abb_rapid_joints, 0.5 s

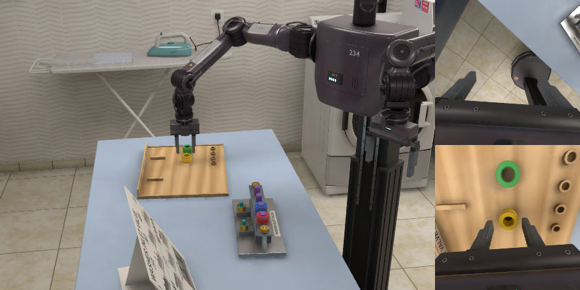R joints 94 87 -124 85 -59 3 36, 352 -560 919, 0 0 -100, -79 61 0, 50. L joints -12 129 15 119 -69 33 135, 400 344 1197, 0 0 -100, 0 -100 0, 110. Torso joints 857. Base. Camera 1603 1032 1861, -60 -68 -42, -74 67 -2
T_ROB_R: MoveAbsJ [93.7,86.8,-124.4,84.9,-59.1,2.7,36.3], vmax, fine, tool0;
T_ROB_R: g_MoveTo 50.0;
T_ROB_L: MoveAbsJ [-11.8,129.3,15.5,119.1,-69.2,33.0,135.0], vmax, fine, tool0;
T_ROB_L: g_MoveTo 110.0;
Set_torso [856.8];
Set_base [0.0,0.0,0.0];

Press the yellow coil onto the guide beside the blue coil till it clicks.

T_ROB_R: MoveAbsJ [93.6,86.7,-124.4,85.2,-59.1,2.5,36.7], vmax, fine, tool0;
Set_base [-0.1,0.1,0.0];
